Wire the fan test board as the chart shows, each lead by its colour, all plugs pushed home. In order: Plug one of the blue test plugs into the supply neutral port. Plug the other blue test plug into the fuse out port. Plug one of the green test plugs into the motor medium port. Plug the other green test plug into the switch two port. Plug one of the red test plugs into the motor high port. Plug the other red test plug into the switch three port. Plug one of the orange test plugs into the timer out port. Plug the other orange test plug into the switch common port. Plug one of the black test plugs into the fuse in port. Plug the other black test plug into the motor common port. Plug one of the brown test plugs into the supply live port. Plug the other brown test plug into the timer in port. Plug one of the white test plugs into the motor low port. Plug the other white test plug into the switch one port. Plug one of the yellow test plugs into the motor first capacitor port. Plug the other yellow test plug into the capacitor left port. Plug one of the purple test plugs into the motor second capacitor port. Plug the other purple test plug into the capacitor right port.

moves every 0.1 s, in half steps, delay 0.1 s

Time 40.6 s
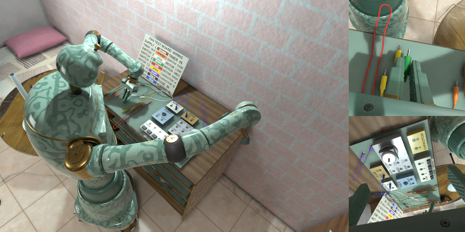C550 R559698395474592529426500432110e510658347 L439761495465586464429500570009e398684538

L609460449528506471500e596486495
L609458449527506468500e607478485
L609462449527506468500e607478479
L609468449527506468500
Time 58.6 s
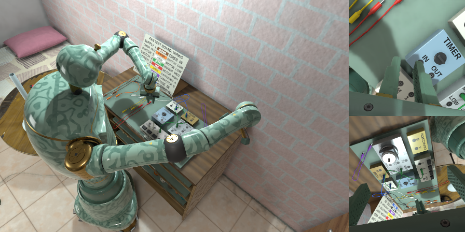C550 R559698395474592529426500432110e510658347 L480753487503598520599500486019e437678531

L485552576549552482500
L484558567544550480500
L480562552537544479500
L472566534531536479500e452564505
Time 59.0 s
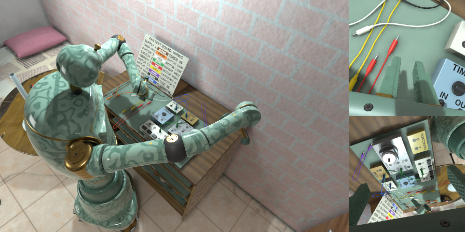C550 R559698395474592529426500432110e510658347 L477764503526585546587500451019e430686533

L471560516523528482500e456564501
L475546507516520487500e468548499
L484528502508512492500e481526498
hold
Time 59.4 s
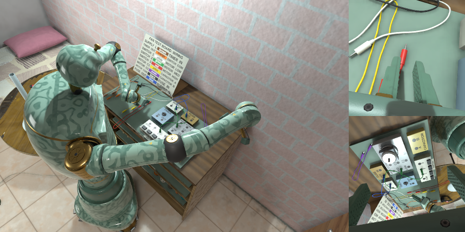C550 R559698395474592529426500432110e510658347 L472775508545572553576500434019e422697534

hold
hold
L504504506
L511510516502500501500
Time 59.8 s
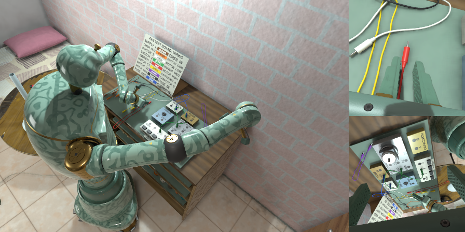C550 R559698395474592529426500432110e510658347 L471777508548571552574500433019e421699534

L517518522
L520522524
L516522518500502500500
L509520510
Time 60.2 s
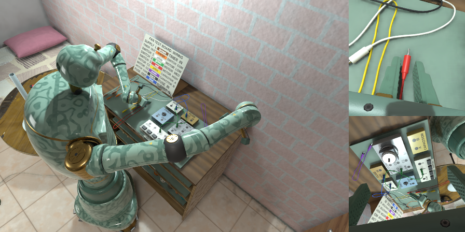C550 R559698395474592529426500432110e510658347 L474781513547570553574501433019e422699533

L501516503e494512498
L500512500e492514499
Le494508499
hold
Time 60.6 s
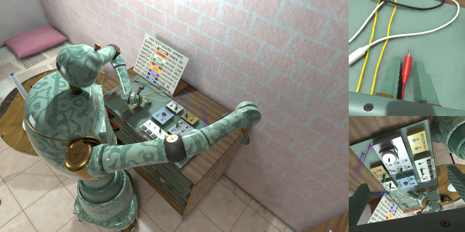C550 R559698395474592529426500432110e510658347 L475784514548570553574501432019e421701533

hold
hold
L498500499500500500481
hold
hold
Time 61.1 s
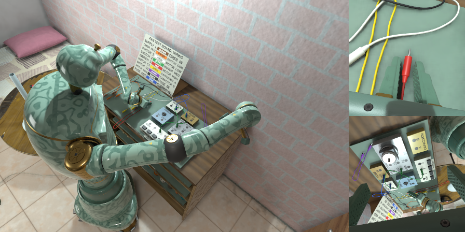C550 R559698395474592529426500432110e510658347 L475784513548570553574501432017e421701533

hold
hold
hold
hold
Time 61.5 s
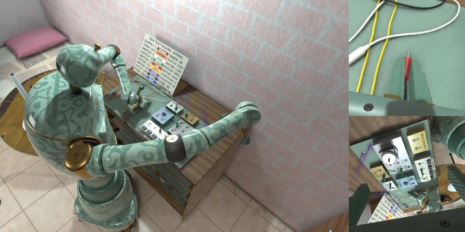C550 R559698395474592529426500432110e510658347 L475784513548570553574501432008e421701533

hold
hold
L501488498499500502500
L503472497497498503500
L509446493492492508500
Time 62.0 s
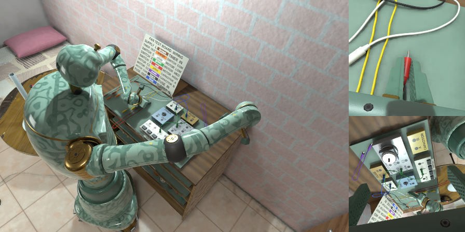C550 R559698395474592529426500432110e510658347 L475784513547571553574501432009e421701533

L517426486486486512500
L530410476478480517500
L539402469471474522500
L548404460466470524500e553442494
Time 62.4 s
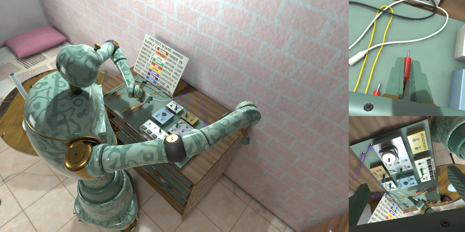C550 R559698395474592529426500432110e510658347 L479770510537579549579500439009e421694535

L555412452461468525500e565440486
L564428443457466523500e570452478
L572446435451464523500
L576472430446460520500
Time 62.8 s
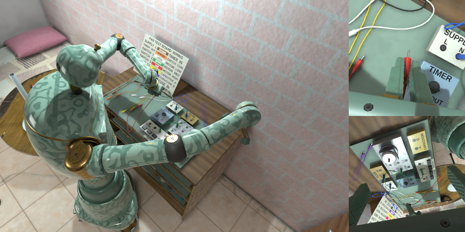C550 R559698395474592529426500432110e510658347 L490752501513594531591501458009e433682532

L580488426441458516500
L582498422437456510500
L583500423437456505500
L586500426436456501500
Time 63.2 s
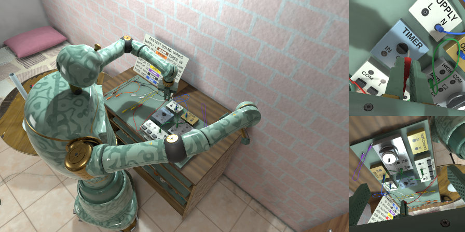C550 R559698395474592529426500432110e510658347 L506748486498600492599501486009e446683525

L585504430438456497500
L572522439444460493500
L554542456452466490500
L533562473461470490500
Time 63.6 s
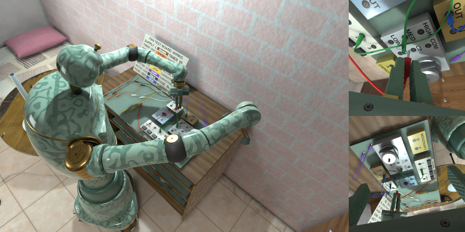C550 R559698395474592529426500432110e510658347 L524749472507587451599501516009e452692519

L519576486469476491500e482564492
L508574492479484493500
L502562496489490495500
L499542497
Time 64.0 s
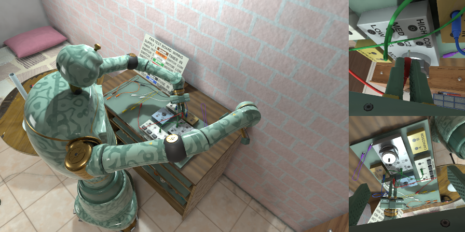C550 R559698395474592529426500432110e510658347 L529763468521573435595501531009e450705517

L498526499498498499500
L497512501
hold
hold
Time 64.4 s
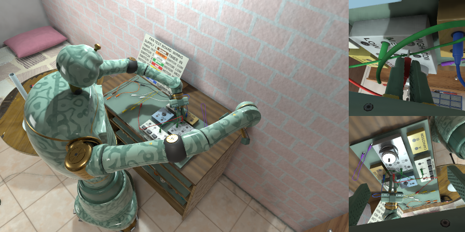C550 R559698395474592529426500432110e510658347 L530769467523571433594501534009e449709515

hold
L498502499
L498506499
L498510499
L498512499
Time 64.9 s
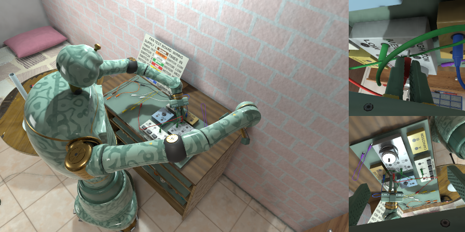C550 R559698395474592529426500432110e510658347 L529770467523571434594501534009e449710515

L498512499
L498510499
L498510499
L498512499
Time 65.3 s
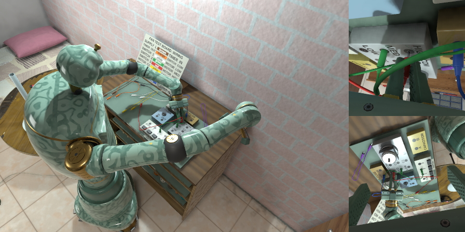C550 R559698395474592529426500432110e510658347 L529772467523571433594501534009e449711514

L498514499
L498514499
L498516499
L498520499
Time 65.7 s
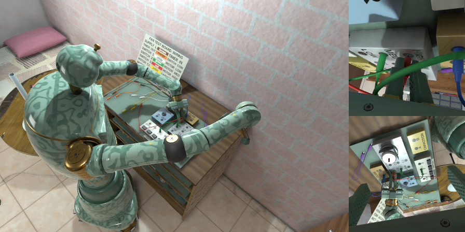C550 R559698395474592529426500432110e510658347 L529774467524571433594500534009e449712513

L498520499
L498522499
L498526499
L502502501500500500500
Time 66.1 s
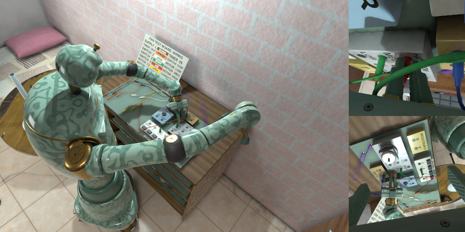C550 R559698395474592529426500432110e510658347 L529775467524570433594500534010e449713512

L500502500504500502500
hold
hold
hold
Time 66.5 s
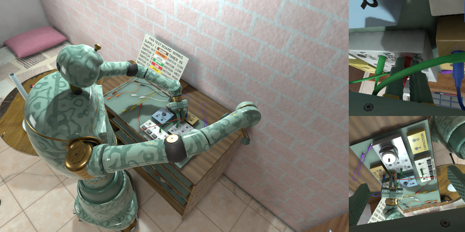C550 R559698395474592529426500432110e510658347 L529775467524570433594500533009e449713513

hold
L500500500500500500500
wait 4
L500500500500500500510
L499502502502500501500
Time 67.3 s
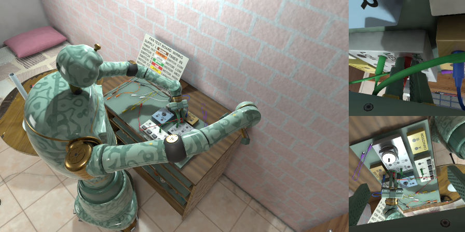C550 R559698395474592529426500432110e510658347 L529775467524570433594500533009e449713513

hold
hold
L497494501
L495486507
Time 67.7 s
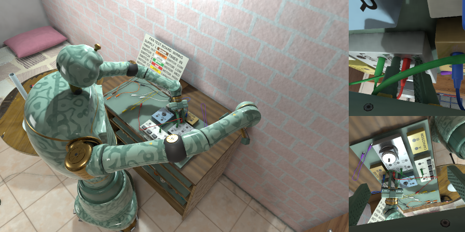C550 R559698395474592529426500432110e510658347 L529775468523571433594500533019e449713513

L493472512502500501500
L489450519506500502500
L485430520514504504500
L479416517523508508500
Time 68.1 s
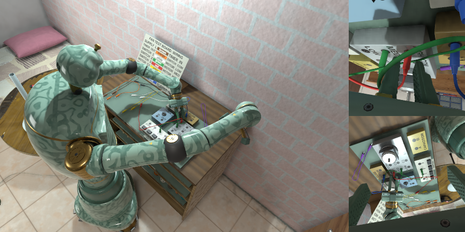C550 R559698395474592529426500432110e510658347 L528770470523572435594500533019e447710516

L466418518535512511500
L444432524546516513500
L420456533555518515500e488422528
L398480541561520515500e480430526
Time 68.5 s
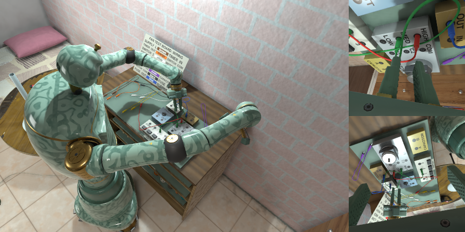C550 R559698395474592529426500432110e510658347 L521754474514587452596500527019e446695523

L386496547565522515500
L381498549567522511500
L383502550568520510500
L387510549565520506500
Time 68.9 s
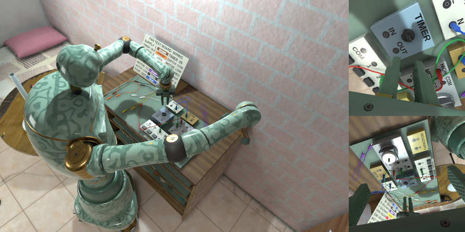C550 R559698395474592529426500432110e510658347 L498751483501600493599500513019e441683528

L394524548563520505500
L400542544559518504500
L409554539554516501500
L419562532550516500500
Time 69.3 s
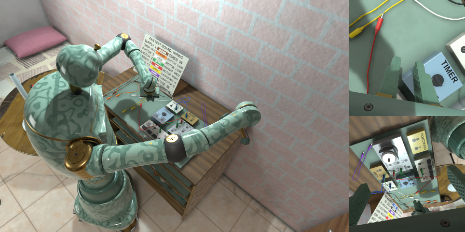C550 R559698395474592529426500432110e510658347 L477756492501593537600500499019e440680529

L432568527545514497500e539554471
L451570518538512497500e534574467
L468564513529508497500
L482548507520506500500
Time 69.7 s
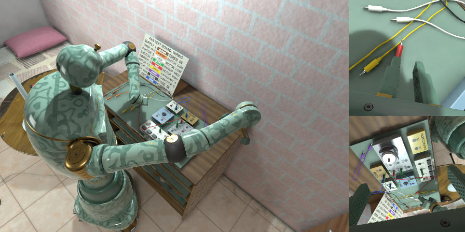C550 R559698395474592529426500432110e510658347 L463770498507577564599500490019e447691524

L490528502511504500500
hold
hold
hold
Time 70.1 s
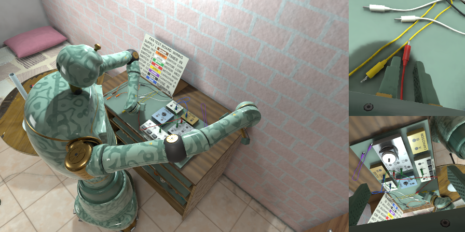C550 R559698395474592529426500432110e510658347 L460777499509570571599501486019e450698519

L501504509e484508511
L500510520e468514519
L502516531500498500500e457518525
L502520536499496497500e457514523
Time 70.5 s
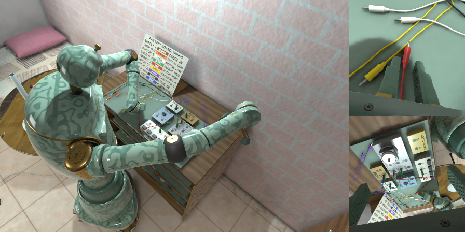C550 R559698395474592529426500432110e510658347 L461778501509570571599501487019e447699521

L503524529e467516516
L502522516e477516508
L499516506e484518502
L499510502500500500500e488516502
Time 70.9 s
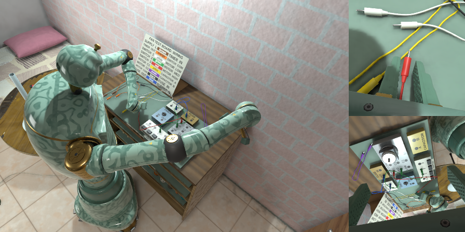C550 R559698395474592529426500432110e510658347 L461782507508570571599500488019e440703524

L498506499
hold
hold
L500502500500500500480
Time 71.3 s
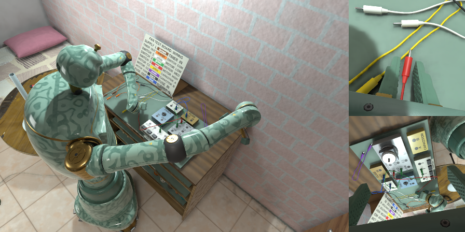C550 R559698395474592529426500432110e510658347 L461784507508570571599500489020e439705524

hold
hold
hold
hold
hold
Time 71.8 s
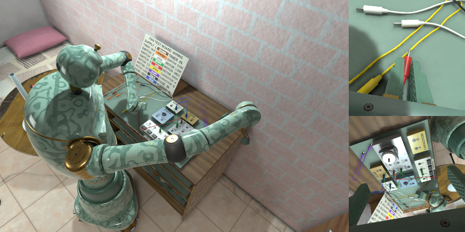C550 R559698395474592529426500432110e510658347 L461784507508570571599501489010e439705524

L501490498498500499500
L502476496496496500500
L504450491491488501500
L511430481484478502500
L518416469474464500500
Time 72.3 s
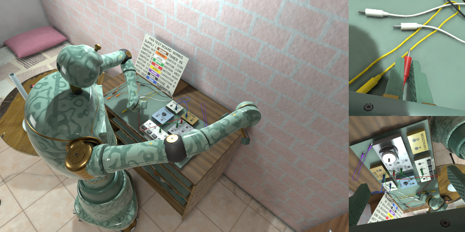C550 R559698395474592529426500432110e510658347 L462779507505573569600500492010e438701526

L528412455466454498500
L534416441460448496500
L541424430458444491500
L545432426458442486500
